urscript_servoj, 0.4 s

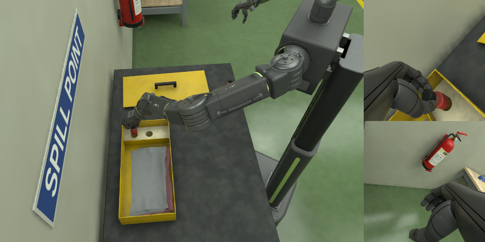R joints 101 90 -123 124 44 -50 62, 438 -379 223, 0 0 -100, 99 -15 0, 45, tips 12 10 105, 18 68 105, 3 68 106, -10 68 102, -23 70 91. L joints 73 55 -109 77 42 -41 82, 581 406 99, -1 0 -100, -89 -45 1, 16, tips 14 -23 104, 20 -52 105, 6 -51 106, -8 -35 48, -18 -35 43. Torso joints 895. Base. Camera 18 960 1152, 30 -52 -80, -87 -50 1
servoj([1.7642, 1.5642, -2.1390, 2.1646, 0.7609, -0.8676, 1.0886]) # right
rq_move(113) # right
set_thumb([0.012, 0.010, 0.105]) # right
set_index([0.018, 0.068, 0.105]) # right
set_middle([0.003, 0.068, 0.106]) # right
set_ring([-0.010, 0.068, 0.102]) # right
set_little([-0.023, 0.070, 0.091]) # right
servoj([1.2825, 0.9661, -1.9026, 1.3504, 0.7267, -0.7140, 1.4356]) # left
rq_move(205) # left
set_thumb([0.014, -0.023, 0.104]) # left
set_index([0.020, -0.052, 0.105]) # left
set_middle([0.006, -0.051, 0.106]) # left
set_ring([-0.008, -0.035, 0.048]) # left
set_little([-0.018, -0.035, 0.043]) # left
set_torso([0.895])
set_base([0.000, 0.000, 0.0000])

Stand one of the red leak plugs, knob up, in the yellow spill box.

rq_move(115) # right
set_ring([-0.011, 0.068, 0.102]) # right
servoj([1.2523, 0.9463, -1.8985, 1.3171, 0.7074, -0.6929, 1.4543]) # left
rq_move(252) # left
set_thumb([0.014, -0.031, 0.102]) # left
set_index([0.020, -0.048, 0.104]) # left
set_middle([0.005, -0.047, 0.104]) # left
set_ring([-0.008, -0.035, 0.049]) # left
set_base([0.000, 0.000, -0.0003])
